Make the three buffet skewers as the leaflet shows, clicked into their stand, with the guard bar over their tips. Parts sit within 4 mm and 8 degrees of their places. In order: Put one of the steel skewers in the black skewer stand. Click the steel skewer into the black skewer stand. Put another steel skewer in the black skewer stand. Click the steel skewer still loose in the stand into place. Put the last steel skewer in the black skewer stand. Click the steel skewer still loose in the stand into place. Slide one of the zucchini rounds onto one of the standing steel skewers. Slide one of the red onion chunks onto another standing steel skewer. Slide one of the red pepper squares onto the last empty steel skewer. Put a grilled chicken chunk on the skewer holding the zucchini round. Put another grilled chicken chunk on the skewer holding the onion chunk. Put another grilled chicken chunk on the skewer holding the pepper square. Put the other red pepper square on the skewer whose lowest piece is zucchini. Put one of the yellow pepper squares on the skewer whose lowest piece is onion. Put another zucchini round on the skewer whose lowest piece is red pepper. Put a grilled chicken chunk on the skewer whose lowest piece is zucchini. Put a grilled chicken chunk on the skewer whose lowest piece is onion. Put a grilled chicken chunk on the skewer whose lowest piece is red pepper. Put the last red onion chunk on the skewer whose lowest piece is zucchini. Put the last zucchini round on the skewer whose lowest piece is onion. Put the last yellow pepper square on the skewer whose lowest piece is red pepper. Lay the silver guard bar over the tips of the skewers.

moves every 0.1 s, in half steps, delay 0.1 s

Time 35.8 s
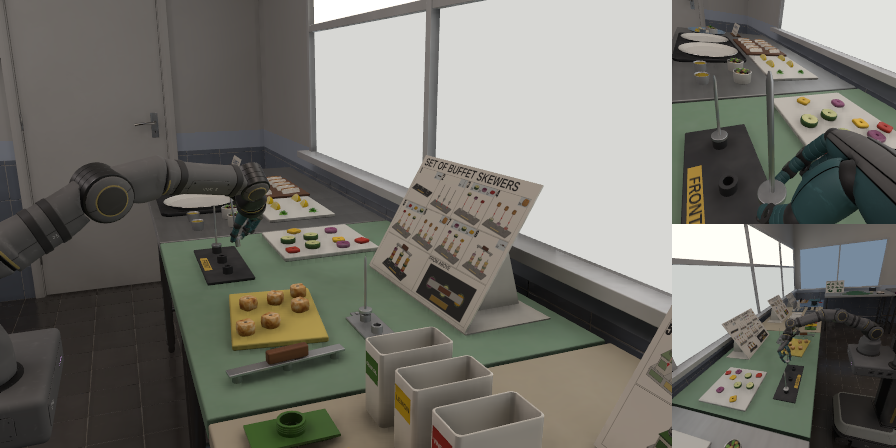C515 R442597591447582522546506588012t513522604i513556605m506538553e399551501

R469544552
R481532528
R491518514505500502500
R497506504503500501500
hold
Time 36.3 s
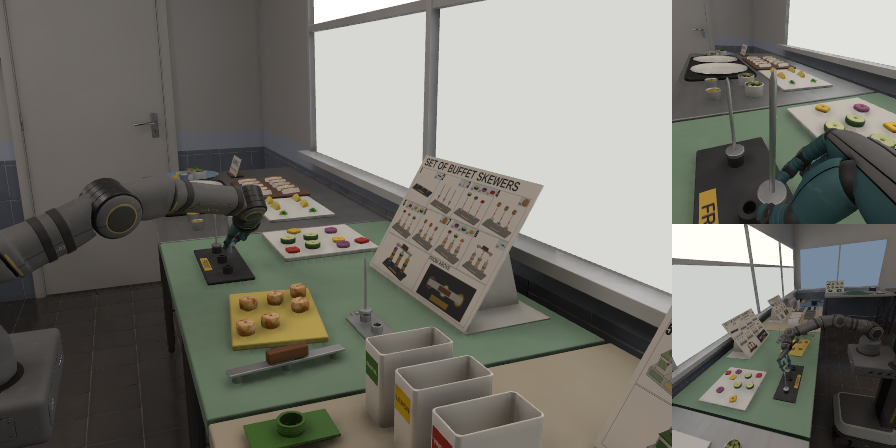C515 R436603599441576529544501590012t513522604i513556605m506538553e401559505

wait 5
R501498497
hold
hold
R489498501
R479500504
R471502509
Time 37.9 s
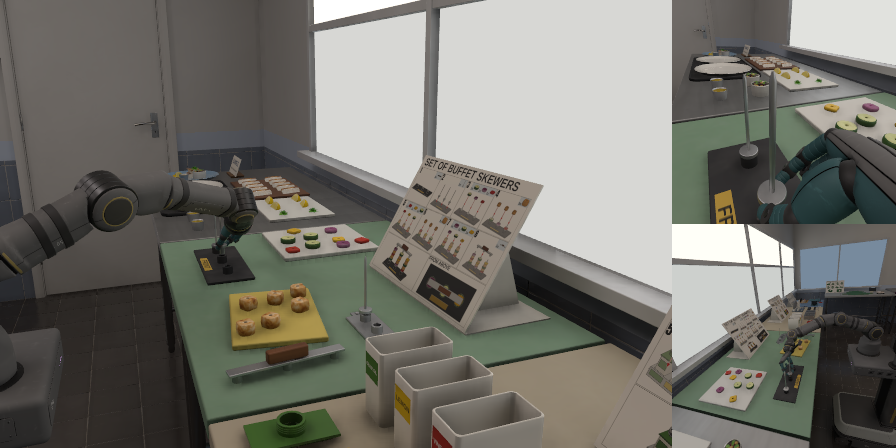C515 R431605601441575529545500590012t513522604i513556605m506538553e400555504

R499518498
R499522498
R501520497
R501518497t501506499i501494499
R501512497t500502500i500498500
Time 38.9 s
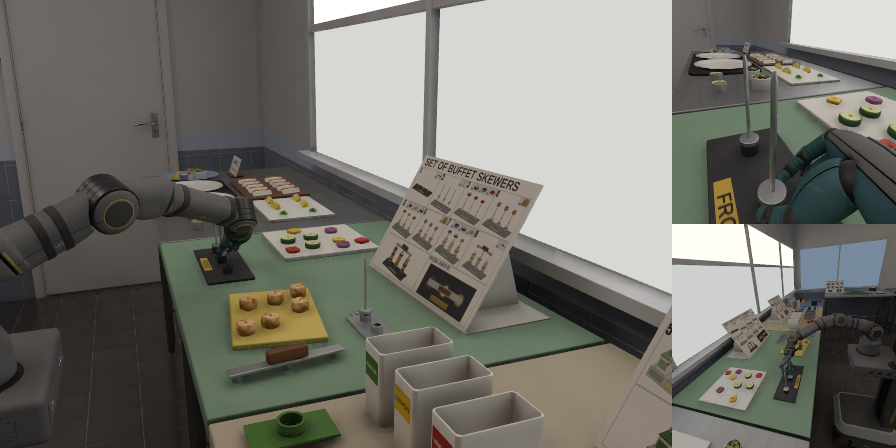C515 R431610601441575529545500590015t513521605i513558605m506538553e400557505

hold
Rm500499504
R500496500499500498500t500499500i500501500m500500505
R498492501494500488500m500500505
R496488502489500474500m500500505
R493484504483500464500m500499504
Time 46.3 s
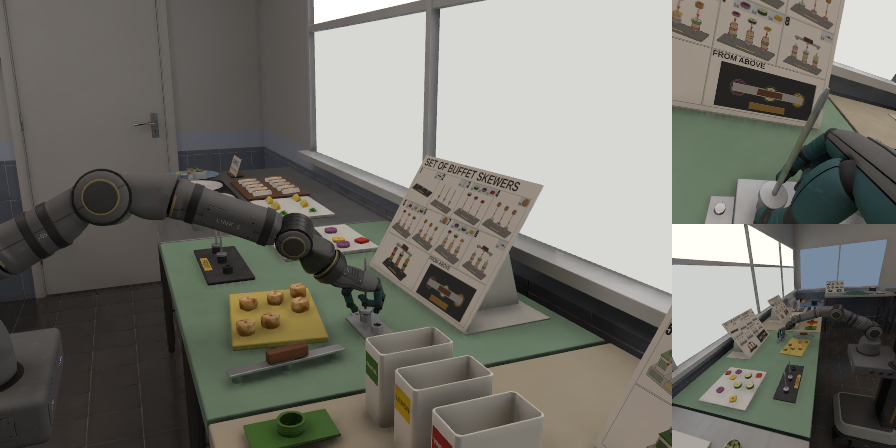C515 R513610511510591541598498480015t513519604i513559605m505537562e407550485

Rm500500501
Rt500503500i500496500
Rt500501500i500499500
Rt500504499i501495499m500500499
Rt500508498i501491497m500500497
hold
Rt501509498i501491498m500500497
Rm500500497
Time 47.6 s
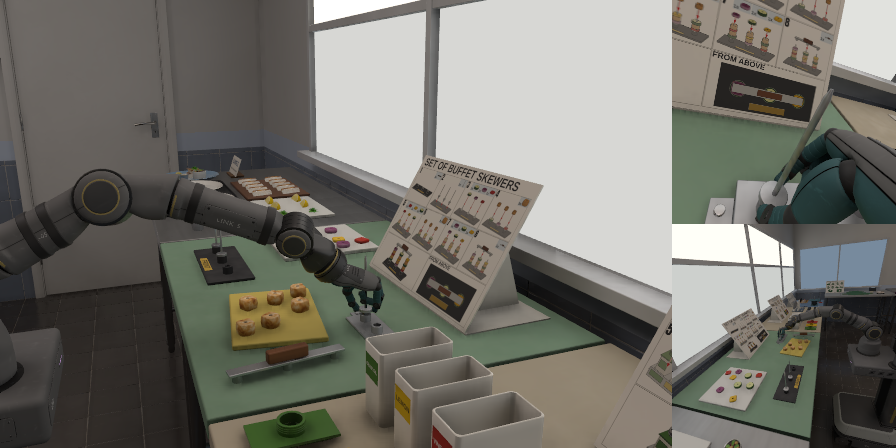C515 R514609511510591541598498480012t513522604i513555605m506537556e407550485

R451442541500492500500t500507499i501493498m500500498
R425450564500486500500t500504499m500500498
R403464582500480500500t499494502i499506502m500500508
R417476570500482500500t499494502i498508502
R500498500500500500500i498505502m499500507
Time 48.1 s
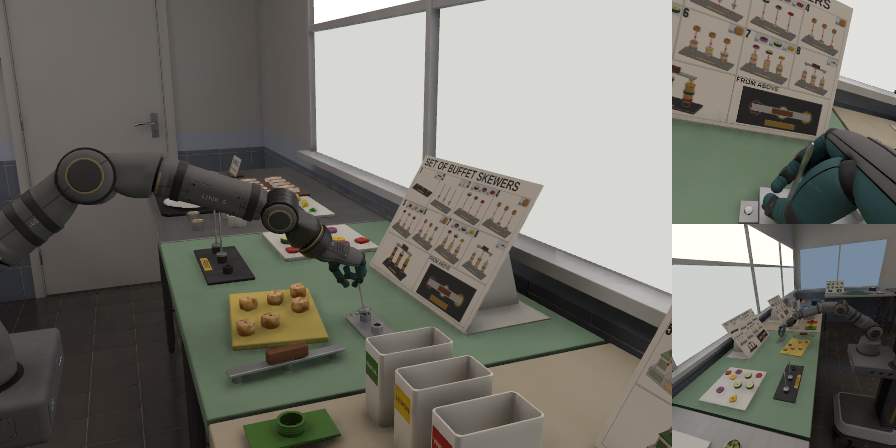C515 R505600518509591541599497485001t514530603i514550604m506537556e400540487

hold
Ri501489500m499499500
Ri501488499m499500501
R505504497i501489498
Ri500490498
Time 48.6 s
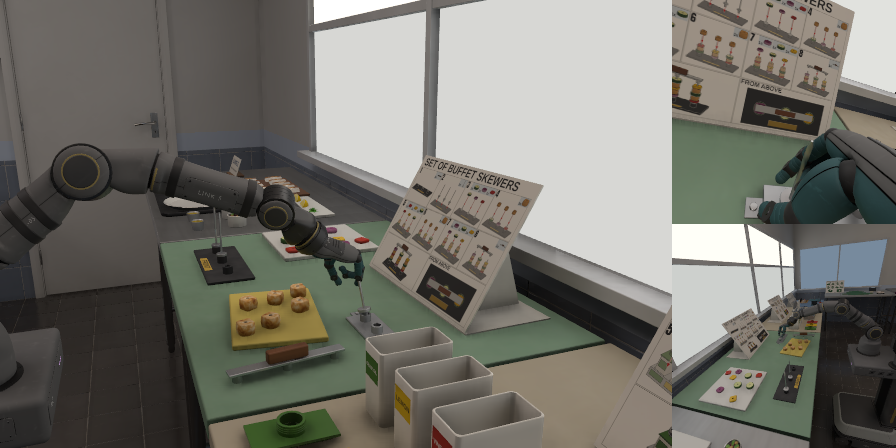C515 R505599518508591541599498485010t513524604i513559606m506536562e399540487

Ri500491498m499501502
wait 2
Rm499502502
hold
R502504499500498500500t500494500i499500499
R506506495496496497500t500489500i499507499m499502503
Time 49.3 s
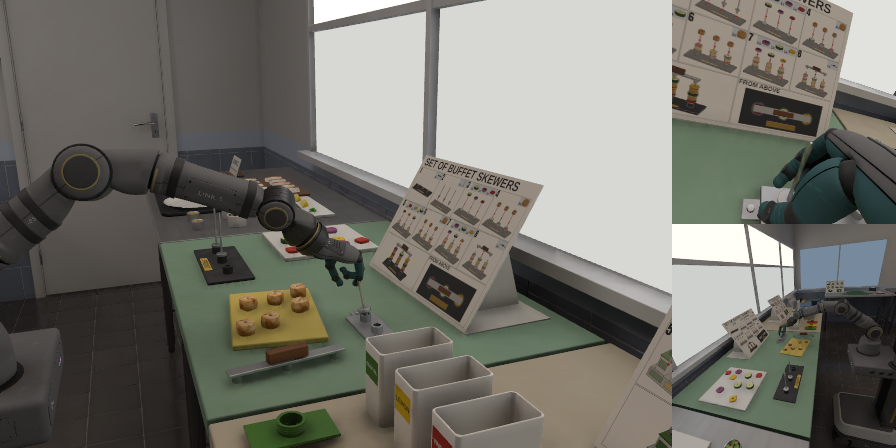C515 R505599518509591541599497485008t513524604i513554605m505536562e400540487

R511508487493490495500i499509499
R521512476487482489500t500493500i499509499m500502502
R525514466485474485500i499507500m500501501
R530514462482470482500i500503501m500500499
R529512465483472484500m500499499
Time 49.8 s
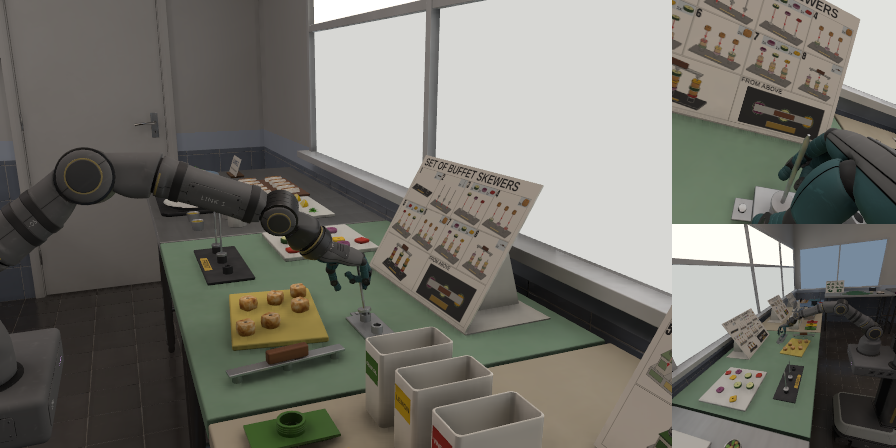C515 R507601515510592537599492492025t513514604i512565604m504538564e402541484

R523512470486478487500
R518506477490486489500m501499499
R509504486
R505502493498496496500
hold
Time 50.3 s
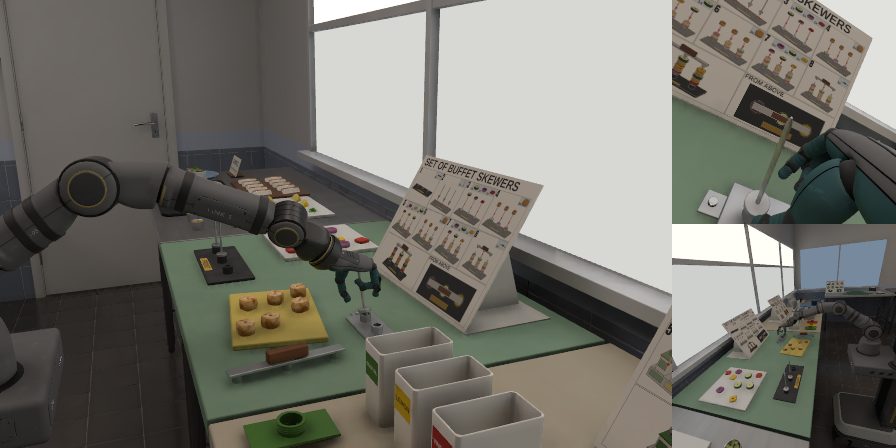C515 R511603510513594531598484507026t512513604i513566605m505537563e405544479

hold
hold
hold
R502510504
R504520507
R506530511
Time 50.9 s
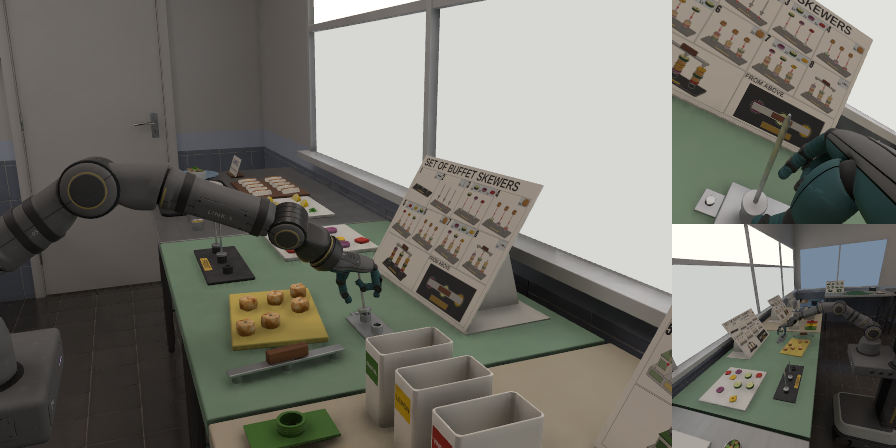C515 R512603510513594531598483508026t513513604i513565605m505537563e405544478

R506534511
R505532509
R504524507t500503500i500497500
R503516505t500509500i500491500
R502510504t500504500i500495500
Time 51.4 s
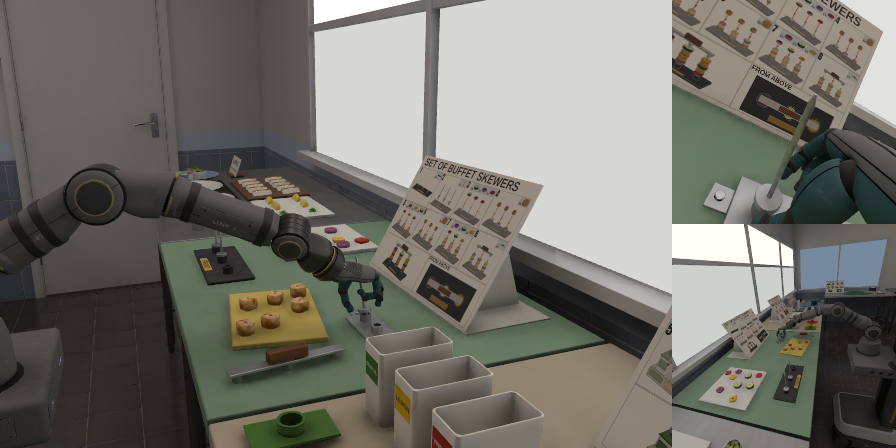C515 R513609512513594531598484508025t513513604i513565605m505537563e407547479

Rt501506499i501494499m500500499
R500502500t500501500i500497500m499500500
Rt500504500i500495500m499500500
hold
Rt500504500i500499500
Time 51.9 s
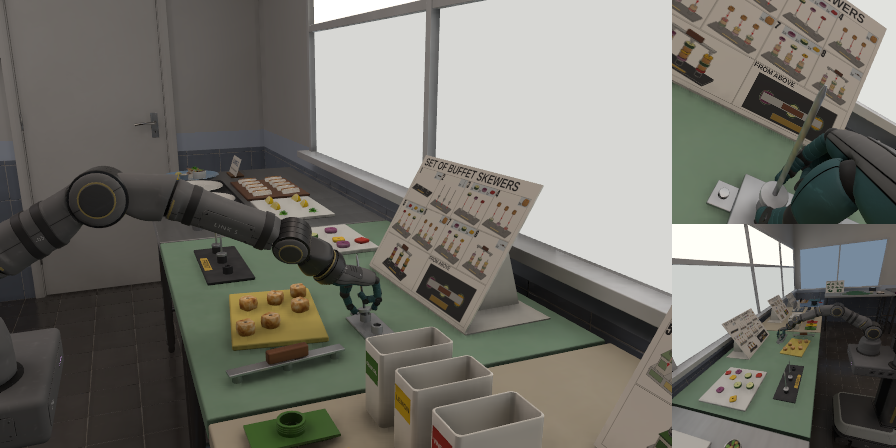C515 R513610512513594531598483508014t513520604i513557605m505536562e408548479

Rt500503499i500496499m501500500
R500496500t500507499i501492498m501500498
R500482500t500508498i501489497m501500497
R500464500
R495442503t501510498m500500497
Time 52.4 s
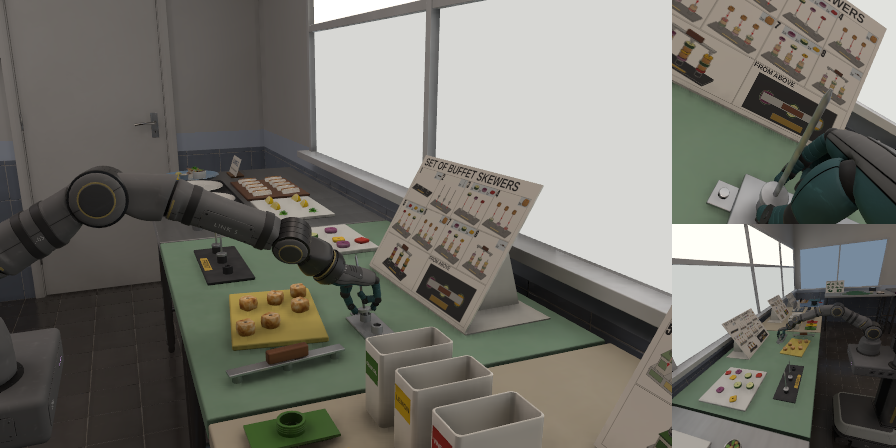C515 R513610512513594531598484508012t513521604i513555605m506536560e407548479

R487430509
R460432532501498502500m500500497
R435442557503494505500
R408458579504492507500
R392472592505488509500m500500497
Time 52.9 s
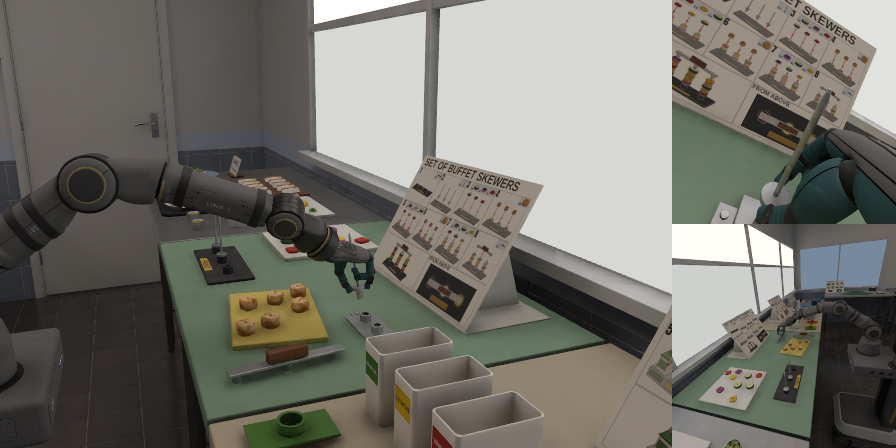C515 R509599516513594531598484509012t513521605i513555605m506537557e403542481

R384486599505488509500
R379494601505486509500
R378500604505486509500
R378502604506486511500m500501499
R378506604506486511500
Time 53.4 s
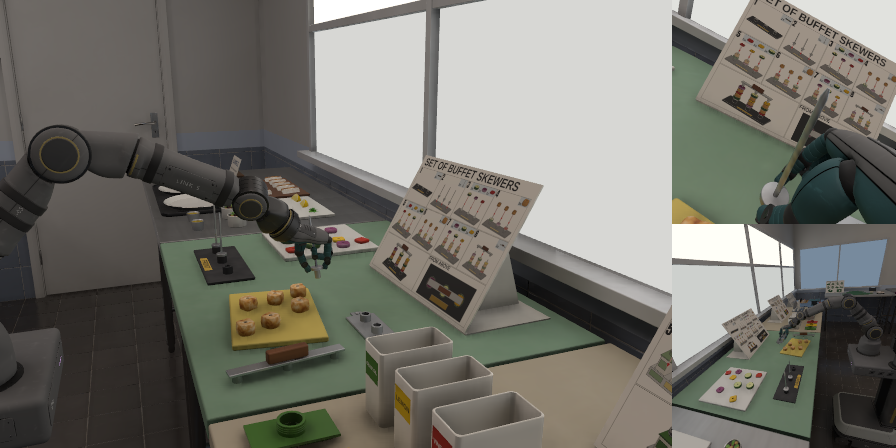C515 R488596534506594535598488516012t513521605i513555605m506537554e390531485

R379508601506486511500
R379510601506488511500
R379510601505488509500
R380512603505488509500
R380514603505486509500
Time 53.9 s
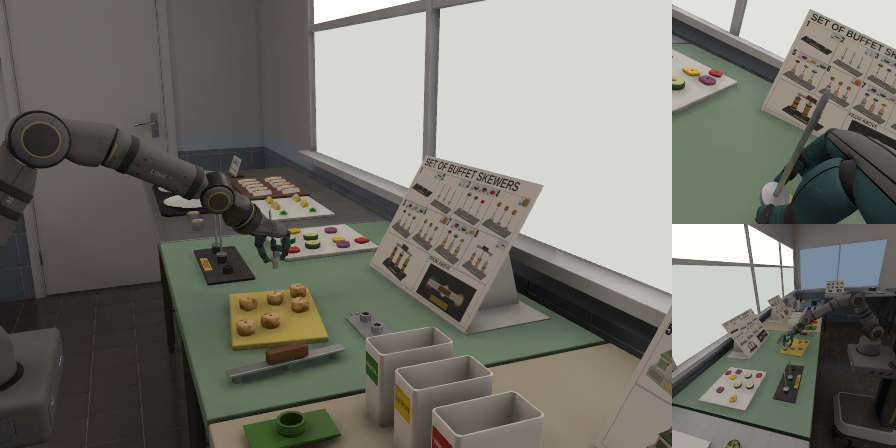C515 R465597554497592538597493523012t513521605i513555605m506538553e380526489

R384516601505486509500
R390520596505486509500
R409522577504490507500
R432524556
R460516532
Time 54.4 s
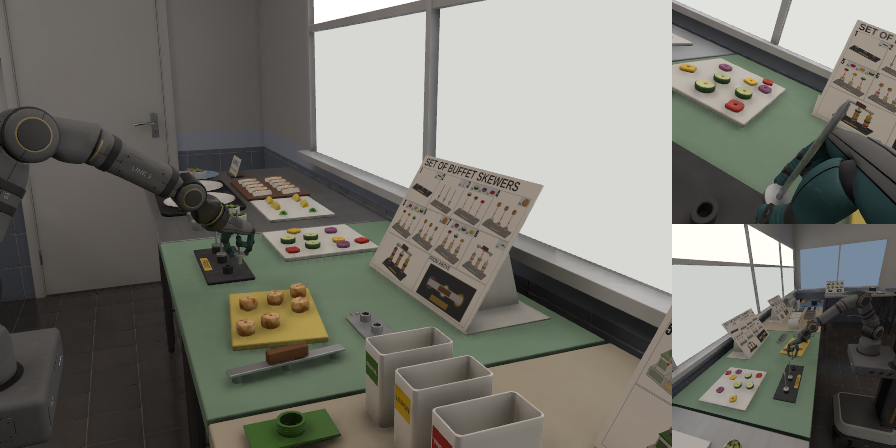C515 R444601572489591540595498531011t513522605i513555605m506538553e373526495

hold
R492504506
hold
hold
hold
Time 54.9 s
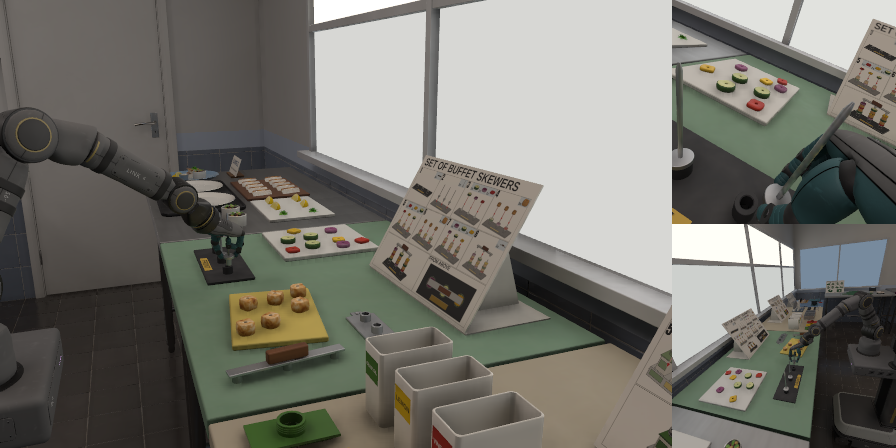C515 R439603577488591540595498532011t513522605i513555605m506538553e371526497

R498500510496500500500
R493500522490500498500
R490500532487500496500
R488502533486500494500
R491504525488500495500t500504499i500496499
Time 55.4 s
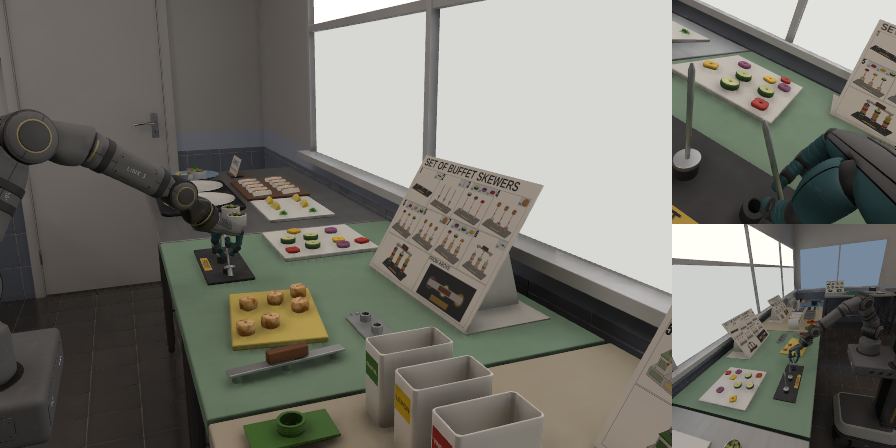C515 R438603580488592536595499532001t513529603i514547603m506538553e370527500

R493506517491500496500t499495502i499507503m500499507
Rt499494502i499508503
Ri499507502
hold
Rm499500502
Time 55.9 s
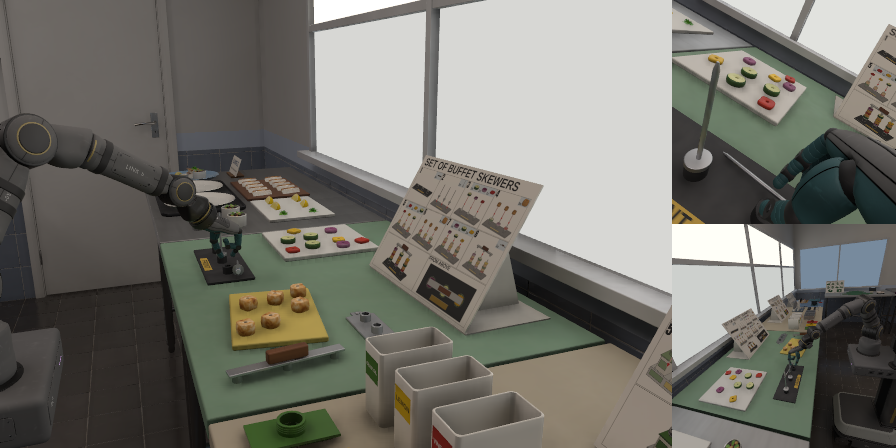C515 R437605583490594532595499532007t513525605i513554606m506536559e367530505

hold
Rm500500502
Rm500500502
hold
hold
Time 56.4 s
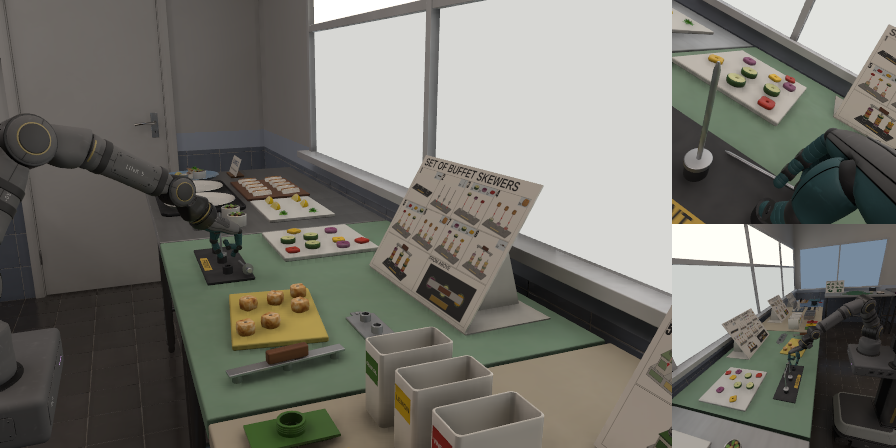C515 R436605583491594532595499532008t513525605i513554606m505536562e367530505

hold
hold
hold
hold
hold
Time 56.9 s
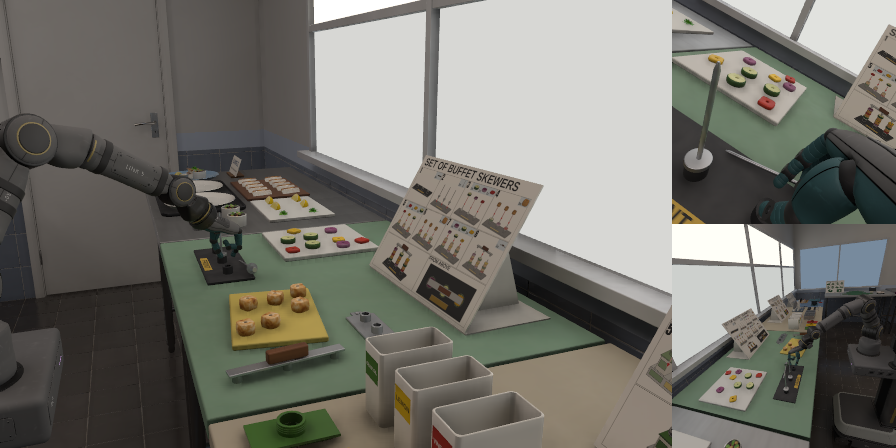C515 R436605583491594532595499532008t513525605i513554606m505536562e367530505

hold
R502492499497500499500t500498500i500502500
R502486499491500496500t500492500i500507500
R503478501482498491500t500489500i500510500
R504472503471498488500
R508468503464496483500t500495500
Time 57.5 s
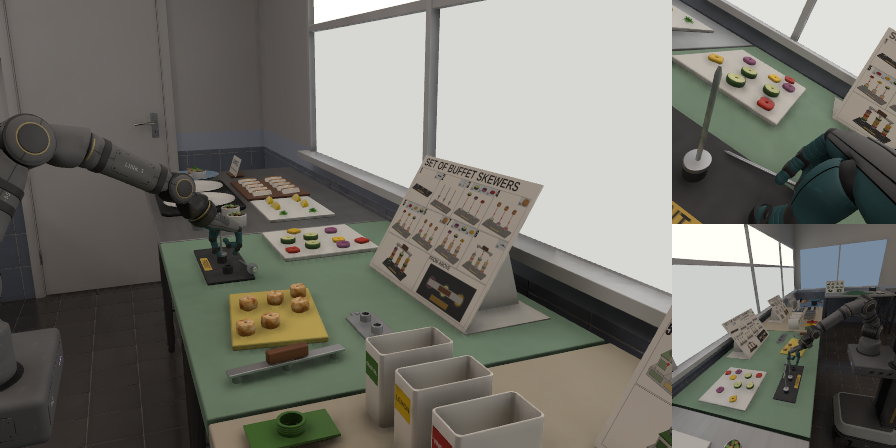C515 R437603583492596528595498533017t513519605i513560606m505536563e366530506

R513468502459496481500
R520472503455496478500
R524480503455496478500
R529490503455496478500
R530498502455496478500
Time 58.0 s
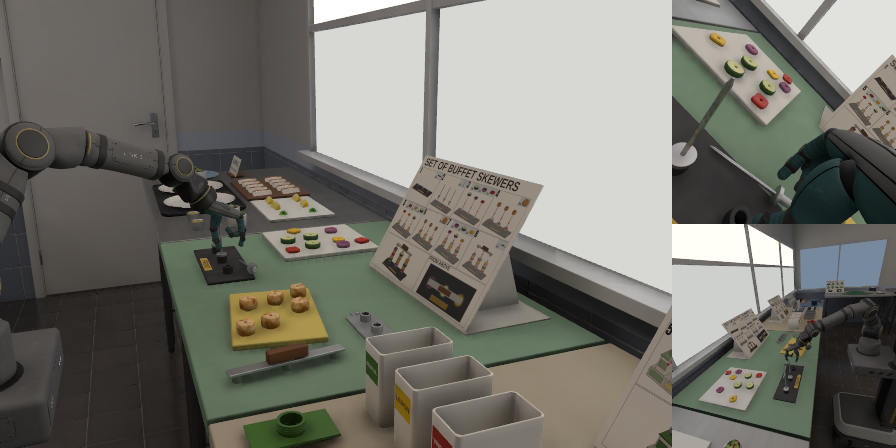C515 R439598583503600503593496536024t512514605i513564606m505536563e363535513

R530504502455496478500
R531510504455496478500
R530514502455496478500
R530518502455494478500
R526522502458494479500
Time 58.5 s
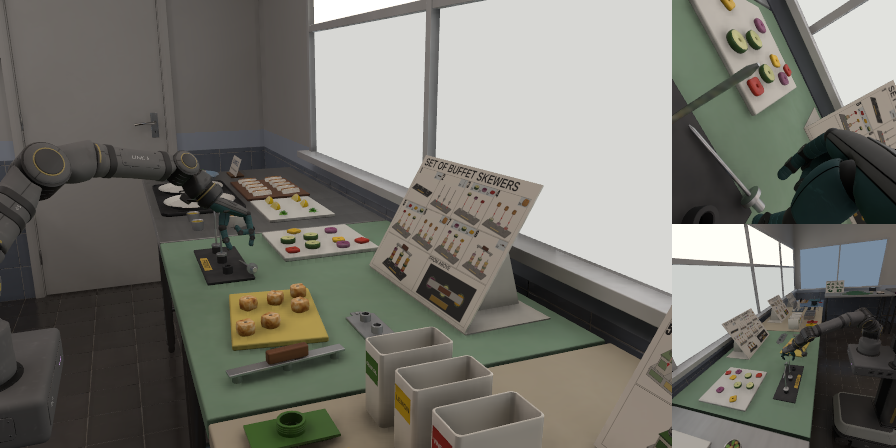C515 R445599582516595475592495540024t512514605i513564606m505536563e365546521

R522526500459496481500
R518526500467496484500
R512522498476498488500
R508516498
hold
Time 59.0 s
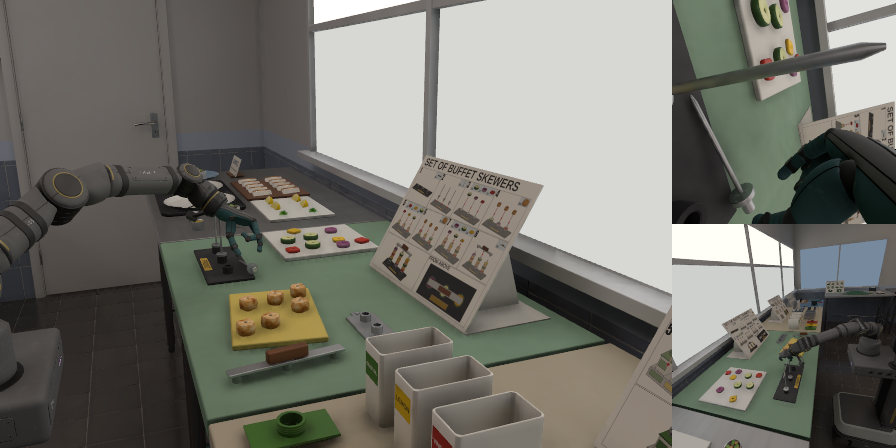C515 R450603582528584453590495544024t512514605i513564606m505536563e369559526

hold
hold
hold
R501510497
R502524495498500501500
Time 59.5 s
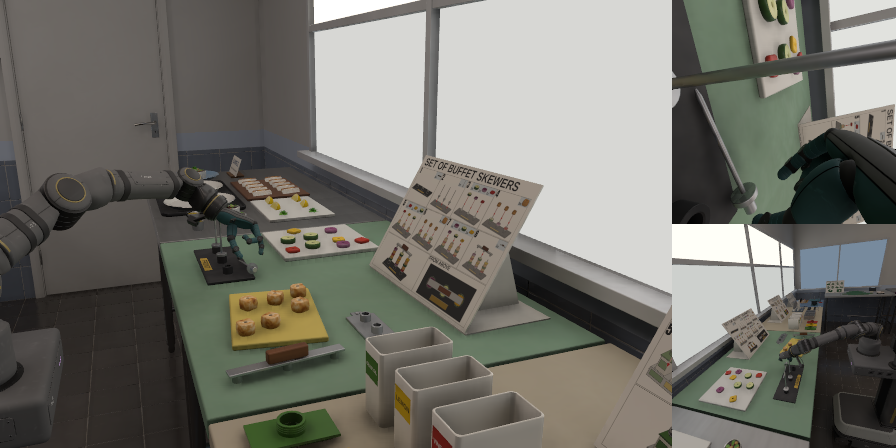C515 R450604582529582451590495544024t512514605i513564606m505536563e370560527

R503534492
R503538492
R503532494
R503526494t500505500i500497500
R503518496t500507500i500494500
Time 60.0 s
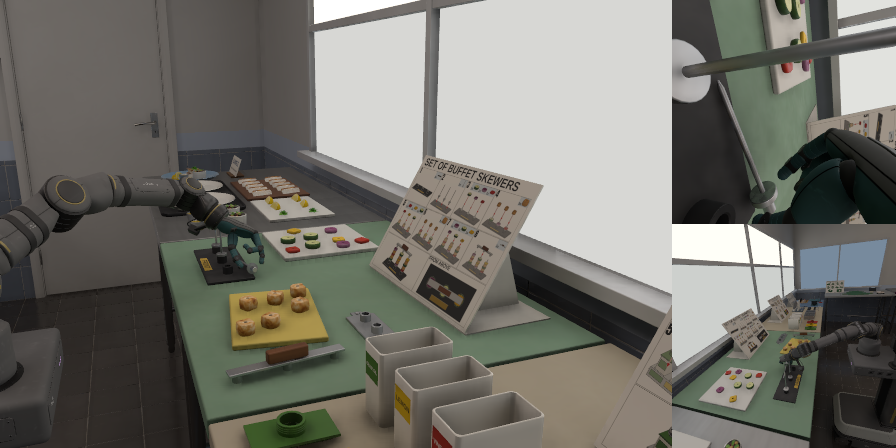C515 R450610581529582450590495544024t512514605i513564606m505536563e369562527

R503512496
Rt500506500i500494500
Rt500505500i500494500
Rt500504499i500495499m500500499
Rt501508498i501491498m500500498
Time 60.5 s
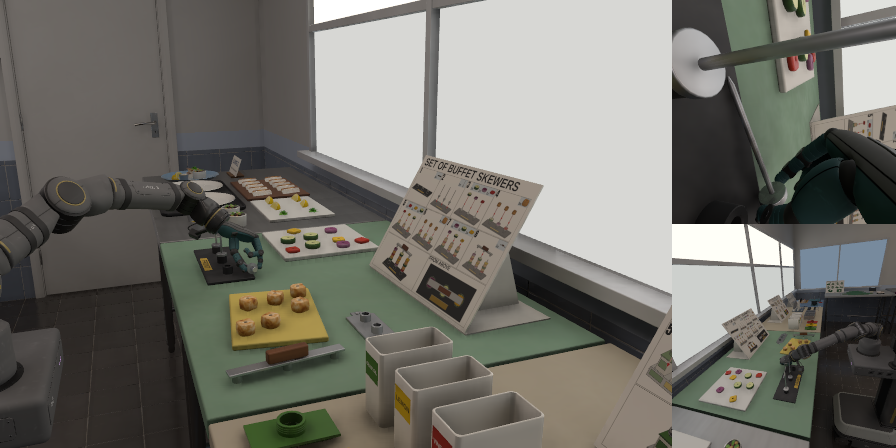C515 R451612581529582450590495544012t512522605i513557606m505536563e369562527

Rt501510497i501490497m500500497
Rt501511497i501490497m500500497
R499496498m500500497
R499484498m500500497
R499466498503498501500
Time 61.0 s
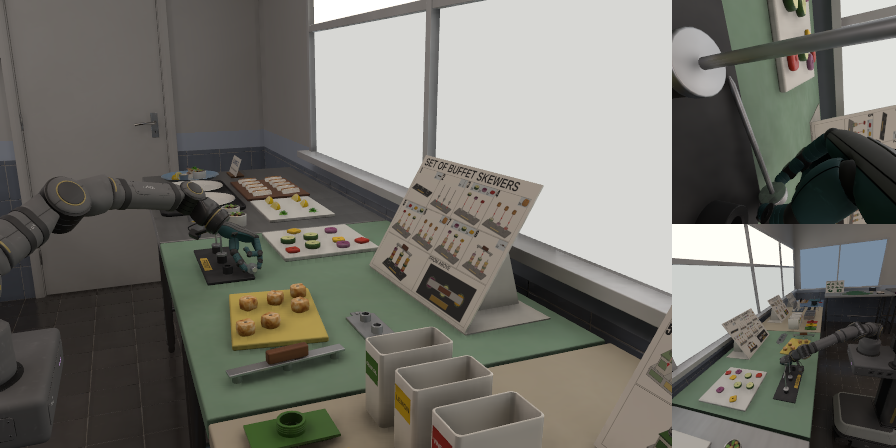C515 R451612581529582450590495544011t513523604i513556605m505536558e369562527

R501454497508496507500m500500497
R503446496515492515500
R502452495522490525500
R503460494529486530500m500500498
R501468493534486534500
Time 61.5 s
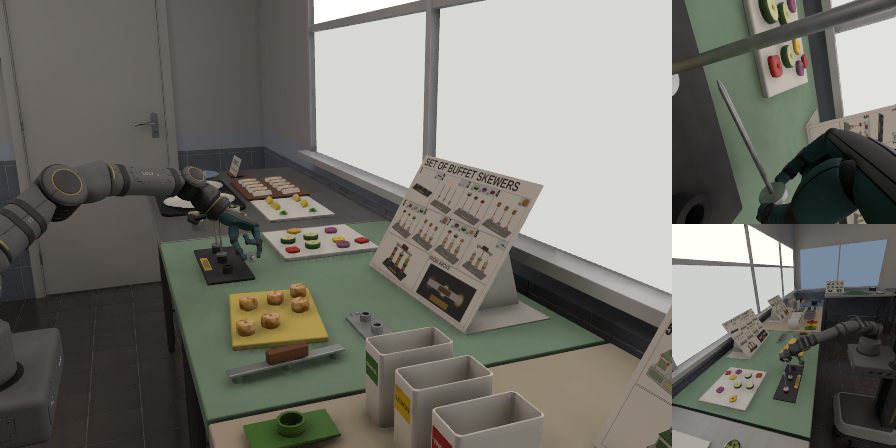C515 R451604581524587457588499547011t513523604i512556605m505536555e369556525

R501472493535484536500
R501472493535484536500t500510498m500501499
R499474494535484536500
R498474492536484538500
R496476493536484538500
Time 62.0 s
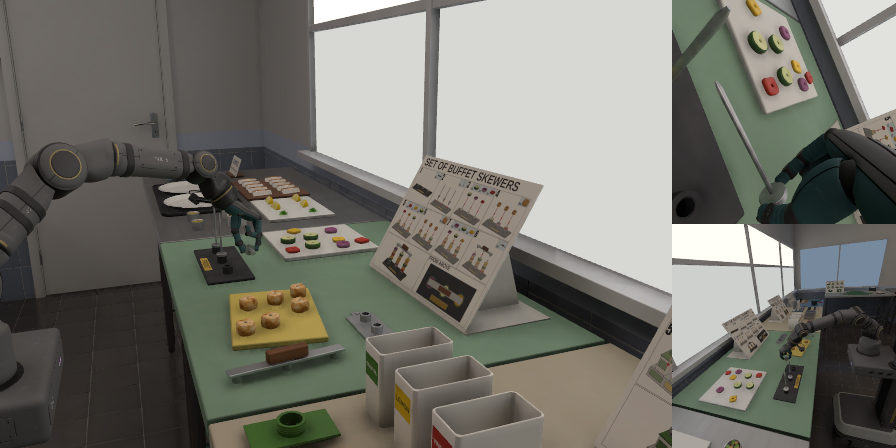C515 R450600580506597479582507556011t512523604i512556605m505537553e374544517

R494478492536484538500
R494480492536484538500
R491482491536484538500
R488484490536484538500
R488488490536484538500
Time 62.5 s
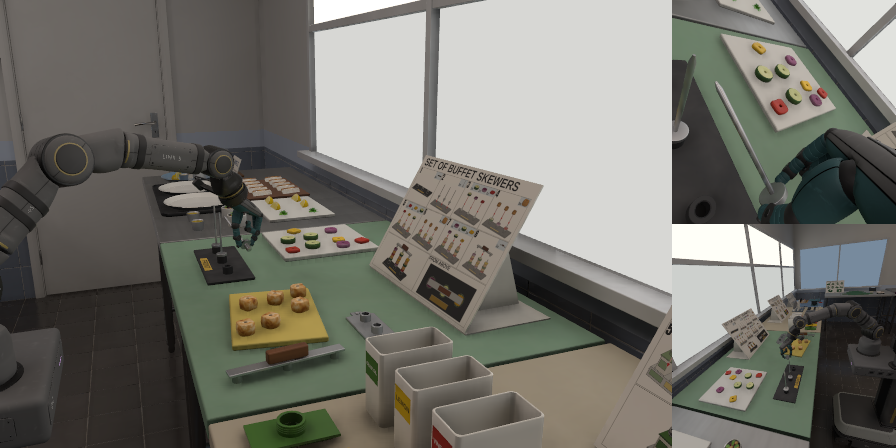C515 R448597580484599500574512566011t512523605i512556605m505537553e381538507

R486492491536484535500
R486498491536484535500
R486506491536484538500
R489512492536484538500
R494516492536484538500
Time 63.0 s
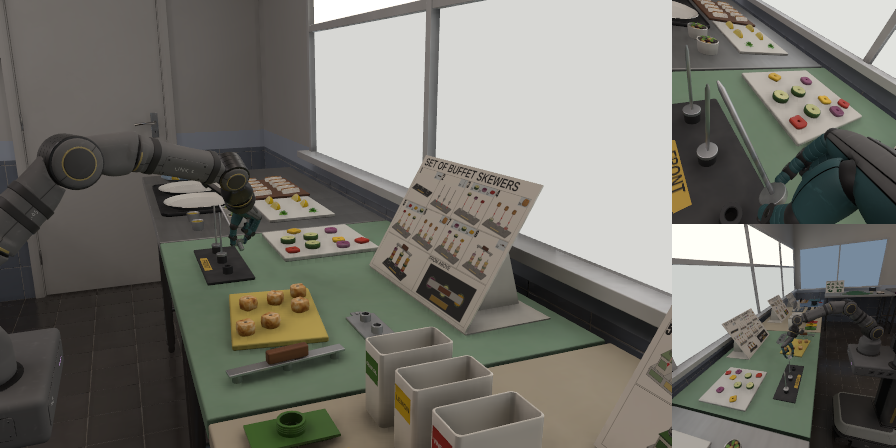C515 R444596579461590519564512576011t512523605i512556605m505537553e389537499

R497520495536484538500
R499522494536484538500
R500524496536484538500
R502524495536484538500
R503524496535484536500
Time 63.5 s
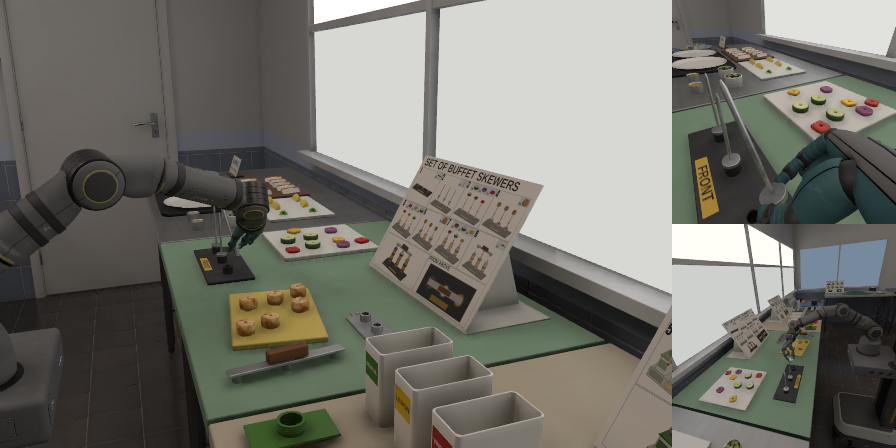C515 R443600579438572531553508585011t512523605i512556605m505537553e399544494

R503522496534486534500
R503522496528488528500
R503520496522492520500
R503514496514496513500
R501508497
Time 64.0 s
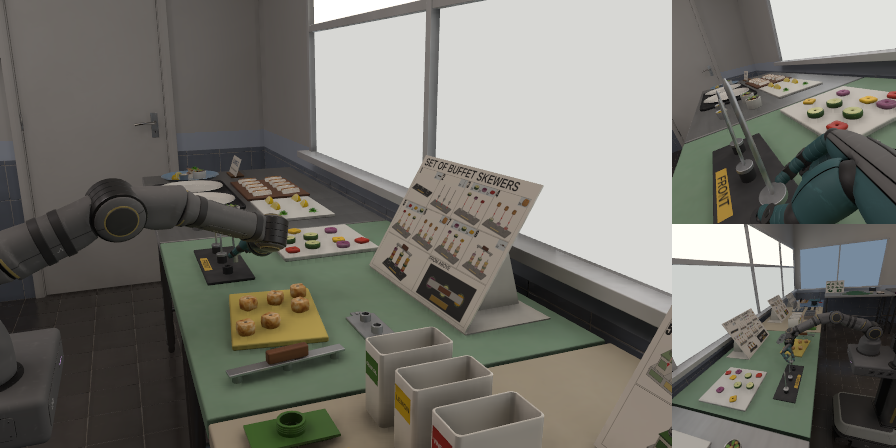C515 R443603579424553537545501590011t512523605i512556605m505537553e407557493

hold
hold
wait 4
R498500501
hold
hold
